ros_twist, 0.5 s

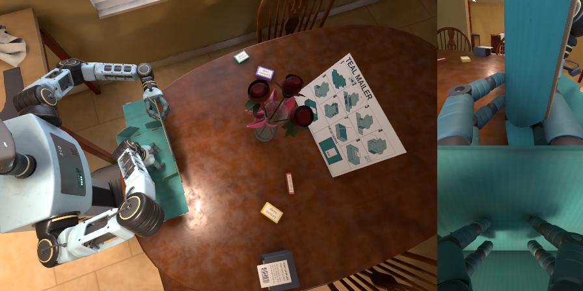R 349 5 768, 29 0 -96, -2 100 0, 50, tips 19 -33 131, 19 34 131, -19 33 131, -19 -33 131. L 424 141 864, 1 -100 0, -100 -1 7, 0, tips 19 1 127, 19 -12 129, -19 -12 129, -19 1 128. Base. Camera 511 -300 1825, 10 25 -96, 94 -34 1

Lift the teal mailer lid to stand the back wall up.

right_twist: {linear: {x: 0.000, y: 0.001, z: -0.002}, angular: {x: 0.00, y: 0.00, z: 0.00}}
right_gripper: {position: 0.048}
right_thumb: {thumb_x: 0.002, thumb_y: -0.001, thumb_z: 0.000}
right_index: {index_x: 0.000, index_y: 0.000, index_z: 0.000}
right_middle: {middle_x: 0.000, middle_y: 0.000, middle_z: 0.000}
right_ring: {ring_x: 0.000, ring_y: 0.000, ring_z: 0.000}
left_twist: {linear: {x: -0.001, y: 0.000, z: -0.003}, angular: {x: 0.00, y: 0.00, z: 0.00}}
left_gripper: {position: 0.000}
left_thumb: {thumb_x: 0.000, thumb_y: 0.000, thumb_z: 0.000}
left_index: {index_x: 0.000, index_y: 0.000, index_z: 0.000}
left_middle: {middle_x: 0.000, middle_y: 0.000, middle_z: 0.000}
left_ring: {ring_x: 0.000, ring_y: 0.000, ring_z: 0.000}
cmd_vel: {linear: {x: 0.000, y: 0.000}, angular: {z: 0.000}}
